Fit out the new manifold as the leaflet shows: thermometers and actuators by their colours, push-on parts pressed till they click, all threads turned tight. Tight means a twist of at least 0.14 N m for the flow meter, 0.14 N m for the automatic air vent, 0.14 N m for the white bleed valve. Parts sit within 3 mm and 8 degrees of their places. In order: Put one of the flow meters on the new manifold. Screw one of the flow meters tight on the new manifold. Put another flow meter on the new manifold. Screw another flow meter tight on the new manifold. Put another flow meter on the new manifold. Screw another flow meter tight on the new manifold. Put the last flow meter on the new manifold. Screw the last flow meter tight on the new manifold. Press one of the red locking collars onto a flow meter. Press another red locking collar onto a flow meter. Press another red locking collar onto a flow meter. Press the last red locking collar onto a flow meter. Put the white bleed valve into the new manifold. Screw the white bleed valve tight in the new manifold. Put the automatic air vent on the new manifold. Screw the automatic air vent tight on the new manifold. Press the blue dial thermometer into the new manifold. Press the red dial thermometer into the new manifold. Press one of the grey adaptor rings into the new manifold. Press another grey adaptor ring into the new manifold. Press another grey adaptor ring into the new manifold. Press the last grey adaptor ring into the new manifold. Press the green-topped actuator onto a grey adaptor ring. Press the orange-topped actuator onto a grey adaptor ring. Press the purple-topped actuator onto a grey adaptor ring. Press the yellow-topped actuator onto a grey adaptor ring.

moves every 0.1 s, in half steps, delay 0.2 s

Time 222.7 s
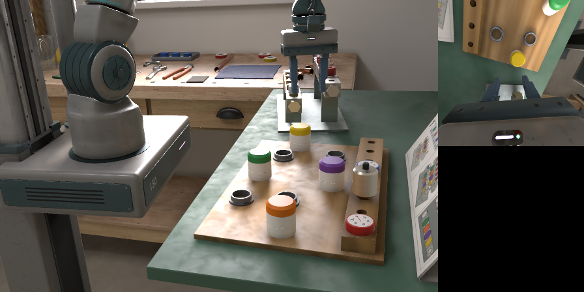C521 R548568489500600500401500486049e476459498

R515504370500434500500
R516504369498434499500
R513506370498434499500
R513506370498434499500
R513508370500434500500
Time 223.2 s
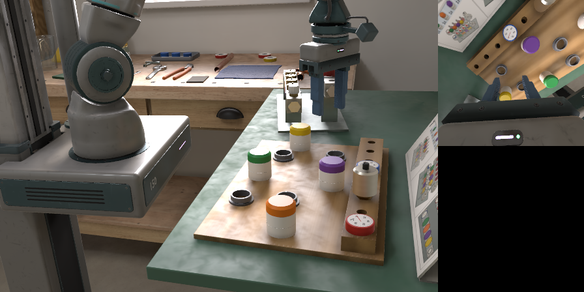C521 R552569456500600500426500433049e485460484

R515510370500434500500
R514512379498438499500
R511514390498444499500
R508514421498458499500
R506514453500474500500
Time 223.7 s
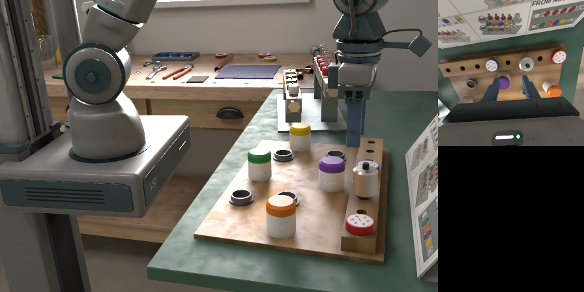C521 R555572424500600500472500404049e495466467

R504510480
hold
hold
hold
hold
hold
